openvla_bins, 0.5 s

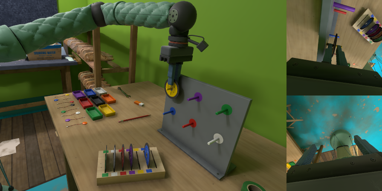R -536 12 120, -7 92 39, -85 15 -51, 110. L 107 -51 604, -6 92 39, -82 18 -55, 13. Camera 422, 7 -92 -39

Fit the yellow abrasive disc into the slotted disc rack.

128 128 128 128 128 128 255 125 129 125 128 128 128 0
